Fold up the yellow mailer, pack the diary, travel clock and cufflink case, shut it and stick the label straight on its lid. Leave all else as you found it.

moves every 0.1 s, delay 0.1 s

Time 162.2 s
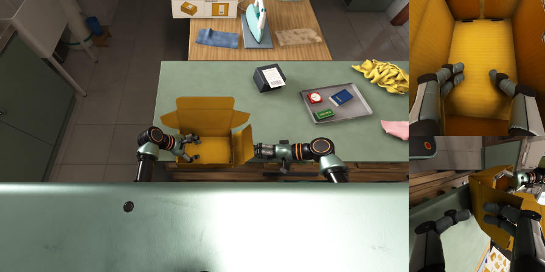C566 R545667311421559514440420499019t500481629i512517630m488518630e590615227 L491684318565575510502512401044t500531645i512470646m488469647e452621235 E500566

R468495518505492489500t500495500i500507500m500505500
R476500510506497489500i500508500
R481502504508501489500i500508500
R482503501509503489500i500506501
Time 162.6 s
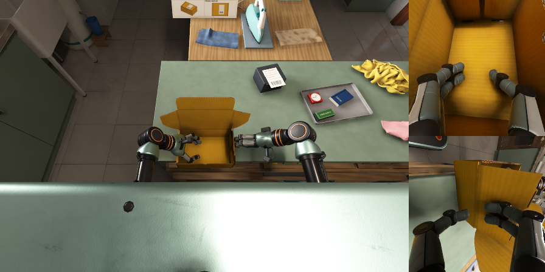C566 R533666316430570514428431487028t500477629i512522630m488522630e574620229 L491684317565575511502512401044t500531645i512470646m488470646e452621234 E500566

R483504501509503489500
R485505501508503490500 Lm500499501
R488507501507503491500 Lt500505502
R490511501507502493500i500504503
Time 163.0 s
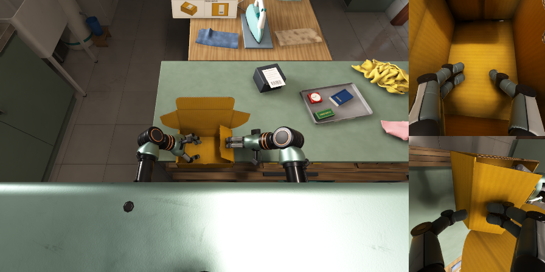C566 R527667317442577526418445482030t500476629i512523629m488523630e559621222 L491684318565575511502512401044t500531645i512470646m488470646e452621235 E500566

R492510501505501496500i500504504
R496507501502501498500
Lt500506501
hold
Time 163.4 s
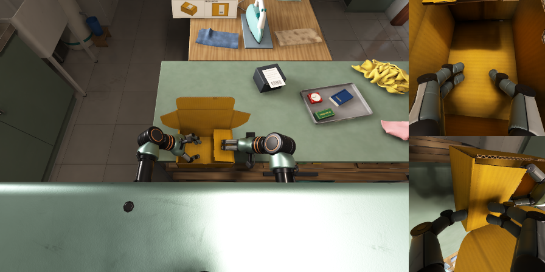C566 R525670318447579532415451481032t500475629i512525631m488523630e555620220 L491684318565575510502512401044t500531645i512470646m488469647e452621235 E500566

Rt500501501i500501502
Ri500500502
R498504500500500500500i500499501
R498507500501500499500
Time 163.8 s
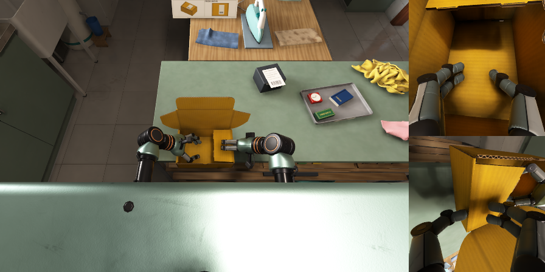C566 R525670318447579532415451481032t500475629i512526632m488523630e555620220 L491684318565575511502512401045t500531645i512470646m488469647e452621235 E500566

R498511499502500498500i500498500
R498512499502500498500i500497500
R498514499501500499500 Lm500501499
R498517499t500502500i500497499
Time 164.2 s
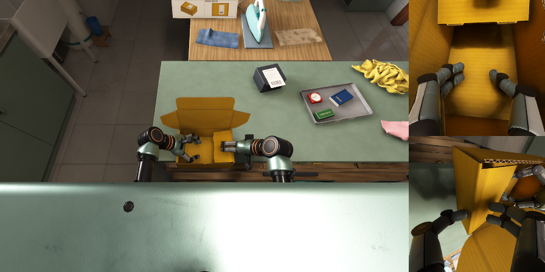C566 R526673317450579535414454480032t500475630i512525632m488523630e553619218 L491684318565575511502512401045t500531645i512470646m488469647e452621235 E500566

R498517499500500500500
R498515500i500496499
R498513500
R498512500i500495499 Lt500506502
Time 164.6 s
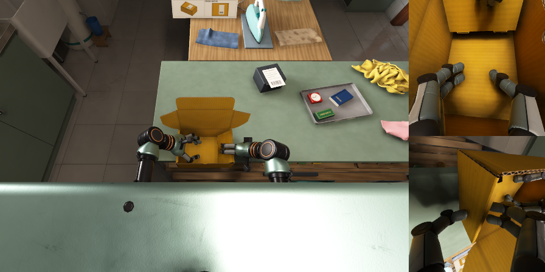C566 R526678317450579536414454480032t500475629i512525631m488523630e554620219 L491684318565575511502512401044t500531645i512470646m488470646e452621235 E500566

R499510500497500499500t500500501i500498499m500495500 Lm500499501
R499508501489500498500t500499500i500499499
R500506501483500498500
R501505502482501497500t500503499i500497500m500499500
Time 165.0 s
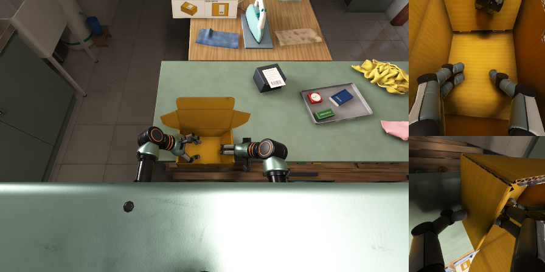C566 R526681317451583528413454485031t500474630i512525631m488520630e553621225 L491684318565575511502512401044t500531646i512470646m488469647e452621235 E500566

R502505502484501497500t500510496i500492497m500494497
R502503501491500498500t500517492i500486494m500488494 Lt500506501
Rt500518490i500485493m500485492
R500499501499499502500t500517492i500487495m500486494
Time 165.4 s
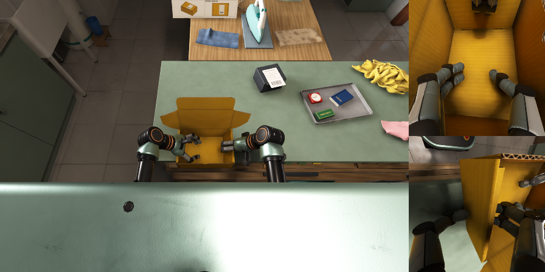C566 R526682317455588513411455493022t500479628i512519629m488518629e552622230 L491684318565575511502512401045t500531645i512470646m488469647e452621234 E500566

R500497501499499504500t500517491
R501496501500500504500m500486495
R501495501500500504500t500518489i500486493m500484493
Rt500519489i500485493m500483492
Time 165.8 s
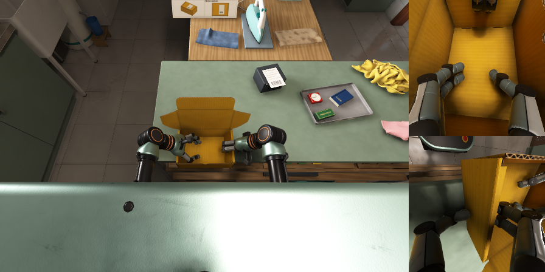C566 R527682317451587512413452493021t500480629i512519630m488517631e555622231 L491684318565575511502512401045t500531645i512470646m488469647e452621234 E500566

Lm500500499
Ri500484491m500483490
hold
hold
